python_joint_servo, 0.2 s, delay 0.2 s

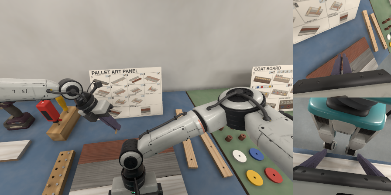R joints 83 1 -116 102 106 -66 86, 188 27 18, -44 -6 -89, -12 99 0, 128. L joints 105 45 -123 101 -67 45 29, 483 138 121, 8 -42 -90, -25 -89 39, 6. Torso joints 377. Base. Head 0 40. Camera 155 0 576, 77 0 -64, 0 -100 0
right.servo_j([1.441, 0.015, -2.020, 1.775, 1.844, -1.145, 1.507])
right.gripper.move(0.128)
left.servo_j([1.833, 0.793, -2.140, 1.767, -1.169, 0.791, 0.498])
left.gripper.move(0.006)
torso.move(0.377)
base.move(0.000, 0.000, 0.000)
head.move(-0.001, 0.699)

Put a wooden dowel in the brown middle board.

right.servo_j([1.441, 0.016, -2.020, 1.776, 1.844, -1.145, 1.507])
left.servo_j([1.846, 0.500, -2.176, 1.570, -1.135, 0.948, 0.785])
left.gripper.move(0.000)
head.move(-0.002, 0.699)
